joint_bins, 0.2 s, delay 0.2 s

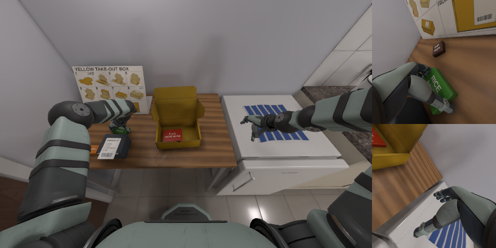R joints 156 18 -16 126 -11 6 -33, 467 -290 158, 0 0 -100, 99 17 0, 81, tips 13 -11 103, 18 88 105, 4 90 106, -11 90 103. L joints 104 21 29 67 61 -1 32, 575 393 15, -1 0 -100, -27 -96 0, 81, tips 13 12 103, 18 -89 104, 3 -86 105, -11 -85 102. Torso joints 758. Base. Head 0 52. Camera 130 -1 634, 62 0 -79, 0 -100 0

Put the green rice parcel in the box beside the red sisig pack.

128 128 128 128 128 128 128 254 128 128 128 128 128 128 128 128 128 128 128 128 133 129 128 131 130 127 128 227 128 128 128 128 128 128 128 128 128 128 128 128 128 128 128 128 128 128
